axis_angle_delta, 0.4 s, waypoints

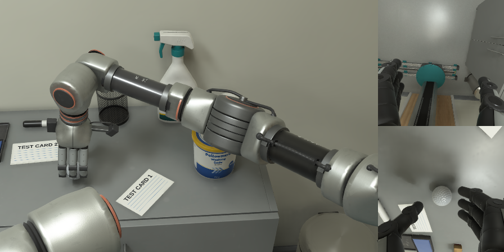R 643 -688 62, 11 -12 -99, 1 99 -12, 60, tips 0 -40 145, 23 37 146, 0 37 146, -23 37 146. L 548 -110 294, 0 0 -100, 0 -100 0, 126, tips 0 76 145, 23 -74 147, 0 -74 147, -23 -74 147. Camera 475 233 966, -8 -75 -66, -100 9 2

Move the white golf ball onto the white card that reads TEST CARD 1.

right position: 0.3 -0.4 -2.9; rotation: -0.62 -0.24 0.75 0.7; gripper: 3.5; thumb: 0.0 1.3 0.0; index: 0.0 -1.2 0.0; middle: 0.0 -1.2 0.0; ring: 0.0 -1.2 0.0
